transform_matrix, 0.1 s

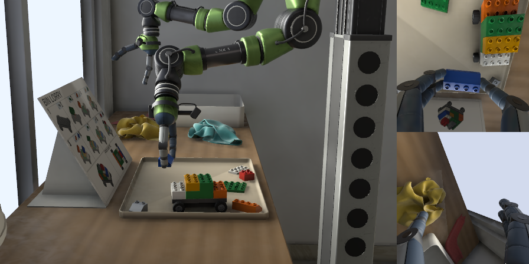R 623 -369 253, 58 -5 -81, 78 -25 57, 126, tips 0 -75 146, 12 74 147, -12 74 147. L 432 352 106, 0 0 -100, 4 100 0, 57, tips 0 36 145, 12 -38 147, -12 -38 147. Base. Camera 327 1616 453, 2 -98 -22, -100 -2 1
right matrix: 0.231 0.779 0.583 0.623 0.967 -0.252 -0.046 -0.369 0.111 0.574 -0.811 0.253; gripper: 0.126; thumb: 0.000 -0.075 0.146; index: 0.012 0.074 0.147; middle: -0.012 0.074 0.147
left matrix: -0.999 0.040 0.004 0.432 0.040 0.999 -0.004 0.352 -0.004 -0.003 -1.000 0.106; gripper: 0.057; thumb: 0.000 0.036 0.145; index: 0.012 -0.038 0.147; middle: -0.012 -0.038 0.147
base: 0.000 0.000 0.000

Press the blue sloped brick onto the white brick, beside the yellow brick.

left matrix: -0.905 -0.426 0.003 0.428 -0.426 0.905 0.008 0.364 -0.006 0.005 -1.000 0.107; gripper: 0.042; thumb: 0.000 0.002 0.133; index: 0.012 -0.008 0.139; middle: -0.012 -0.008 0.139
